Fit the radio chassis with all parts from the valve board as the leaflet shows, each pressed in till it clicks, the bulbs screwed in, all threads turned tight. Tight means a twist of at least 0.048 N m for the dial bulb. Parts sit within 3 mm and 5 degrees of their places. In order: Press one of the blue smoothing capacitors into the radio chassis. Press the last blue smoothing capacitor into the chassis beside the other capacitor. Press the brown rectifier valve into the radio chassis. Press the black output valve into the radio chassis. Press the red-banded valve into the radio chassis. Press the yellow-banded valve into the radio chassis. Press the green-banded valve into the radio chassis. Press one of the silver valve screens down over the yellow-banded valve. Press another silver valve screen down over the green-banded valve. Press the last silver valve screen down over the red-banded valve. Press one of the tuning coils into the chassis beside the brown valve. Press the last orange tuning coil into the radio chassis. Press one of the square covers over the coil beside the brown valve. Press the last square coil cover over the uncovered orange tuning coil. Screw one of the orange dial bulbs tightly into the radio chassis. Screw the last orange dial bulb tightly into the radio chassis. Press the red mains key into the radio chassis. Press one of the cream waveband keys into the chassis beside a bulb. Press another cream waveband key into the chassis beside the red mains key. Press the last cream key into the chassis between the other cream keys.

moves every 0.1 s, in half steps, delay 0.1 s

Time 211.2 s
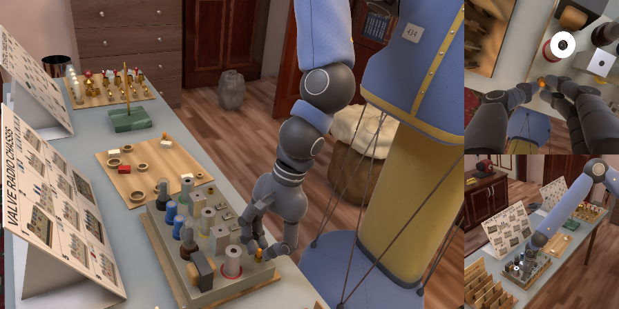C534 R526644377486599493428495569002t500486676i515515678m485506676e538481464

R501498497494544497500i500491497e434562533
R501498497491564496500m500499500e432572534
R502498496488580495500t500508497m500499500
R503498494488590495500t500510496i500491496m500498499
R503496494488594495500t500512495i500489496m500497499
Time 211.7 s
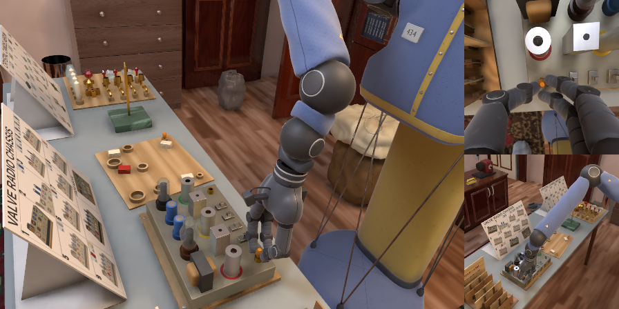C534 R526644376486599493485505599000t500486676i515514678m485504675e523497472

R502496492487594494500t500514494i500488495m500495498
R500498493487596494500t500515493i500486494m500495498e477548508
R500496496487594494500t500513494i500487495m500497499
R499496494487594494500t500514493i500485494m500497498
R495496496488582495500t500515492i500483493m500495497
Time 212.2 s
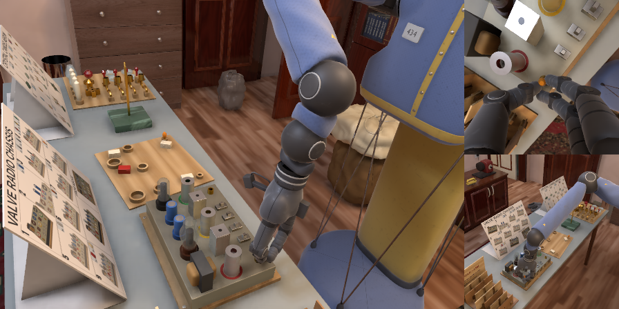C534 R526644374487599493568515572000t500489676i515514678m485501674e516509475

R495496499492562498500t500516492i500482492m500494497e490528506
R496496500495538499500t500515493
hold
hold
Rt500512494i500484494m500495498
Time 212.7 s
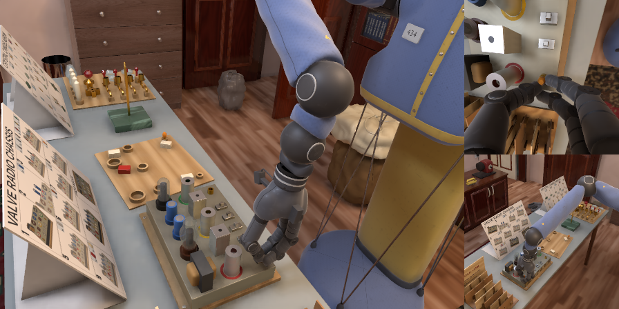C534 R526644374486599493587515547000t500490675i515514678m485501674e515513476

Rt500505498i500493498m500498499
Rt500499500i500501500m500501500
Rt500498500i500502500m500502500
Rt500497500i500503500m500503500
Rt500497499i500502499m500504500
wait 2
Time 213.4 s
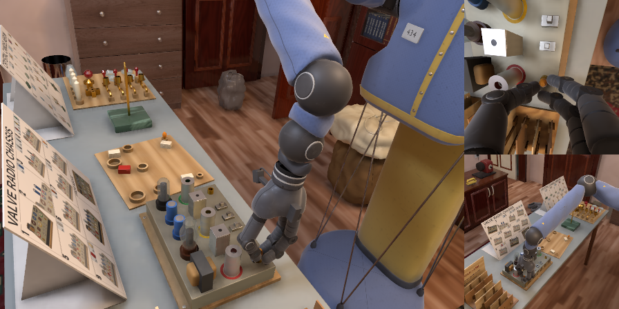C534 R525644374486599493587516547003t500486676i515518678m485504674e515513477

Ri500499500
R504488500i500498500
R504474500
R502458503m500503500
R496446509t500499501m500507502
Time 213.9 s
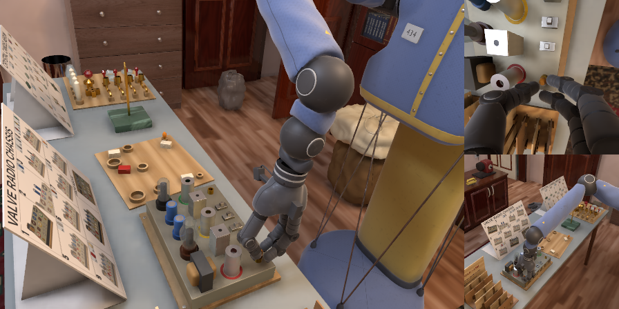C534 R525640375486599492587516547004t500485675i515517678m485506674e515510478

R480448534502498499500t500498501m500508503
R466460566t500497501m500507503e471466563
R452470590502496496500t500498501m500505502e459472586
R445478601502494496500e454482598
R441486605502494496500e456488601
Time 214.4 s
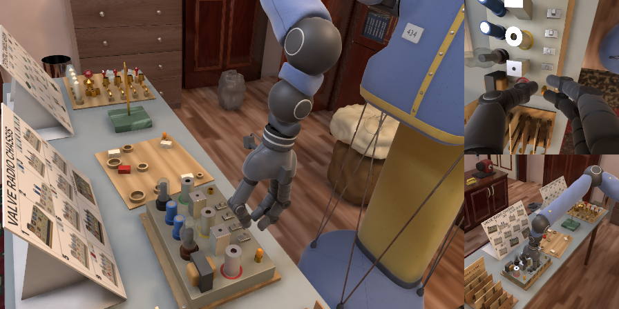C534 R516629391487599493586514549012t500482676i515517678m485515677e506501498

R444490603502494496500e463490600
R446492602504496495500e467492599
R444494603504496495500e472494599
R444496603502494496500e476496599
R443498606503494498500
